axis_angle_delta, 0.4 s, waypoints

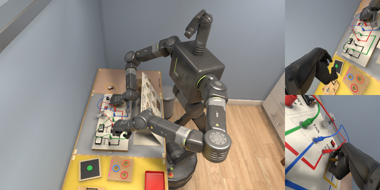R 421 -216 30, -8 -44 -89, 95 -30 7, 1, tips 15 35 105, 18 57 108, 6 46 61, -10 43 56, -22 41 51. L 484 197 251, 19 8 -98, -65 76 -7, 9, tips 18 -30 106, 18 -64 108, 6 -44 74, -10 -40 66, -21 -39 59. Base. Camera 599 761 1118, -26 -66 -70, -94 33 4

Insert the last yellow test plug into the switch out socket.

right position: -0.1 -0.2 0.7; rotation: 0.24 0.96 0.14 0.8; gripper: 1.3; thumb: 0.2 -1.2 0.1; index: -0.2 1.4 -0.1; middle: 0.0 -0.3 0.9; ring: 0.0 -0.2 0.7; little: 0.1 -0.2 0.7
left position: 0.3 -0.1 -0.1; rotation: 0.62 0.78 -0.01 0.2; gripper: 0.9; thumb: 0.0 0.0 0.0; index: 0.0 0.0 0.0; middle: 0.0 0.0 0.1; ring: 0.0 0.0 0.0; little: 0.0 0.0 0.0
base: 0.0 0.0 0.0
